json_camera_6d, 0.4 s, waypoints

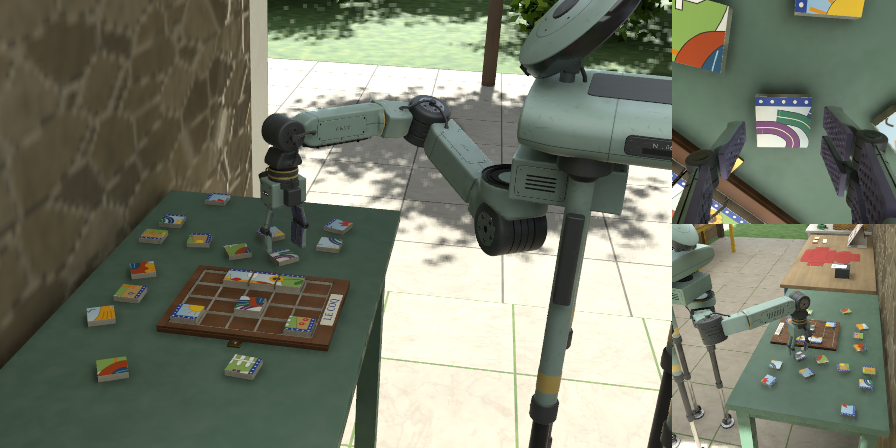R -114 38 1843, -2 91 41, 82 -21 53, 63. Base. Camera 1676, 2 -91 -41
{"arm": {"position": [-0.114, 0.038, 1.843], "rotation": [-0.567, -0.348, 0.747, 0.824, -0.213, 0.526], "gripper": 0.063}, "base": [0.000, 0.000, 0.000]}

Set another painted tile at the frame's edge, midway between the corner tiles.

{"arm": {"position": [-0.115, 0.051, 1.848], "rotation": [-0.566, -0.347, 0.748, 0.824, -0.212, 0.525], "gripper": 0.063}, "base": [0.000, 0.000, 0.000]}
